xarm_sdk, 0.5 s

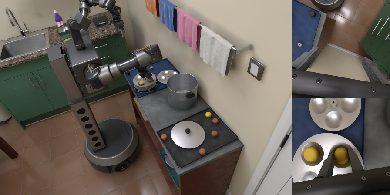R 475 -90 93, 41 10 -91, 22 -97 0, 34. L 412 372 308, 0 0 -100, -16 99 0, 110. Base. Camera 46 -1363 1184, 20 69 -69, 91 -39 -12
right.set_servo_cartesian([475.3, -89.7, 92.9, -179.9, -25.1, 12.8])
right.set_gripper_position(265)
left.set_servo_cartesian([412.4, 371.9, 307.8, -179.8, -0.2, -170.6])
left.set_gripper_position(850)
base.move(0.0, 0.0, 0.0)

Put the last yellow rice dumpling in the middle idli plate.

right.set_servo_cartesian([475.3, -89.5, 92.8, -179.9, -25.1, 12.8])
right.set_gripper_position(358)
left.set_servo_cartesian([412.3, 371.8, 307.8, -179.8, -0.2, -170.6])
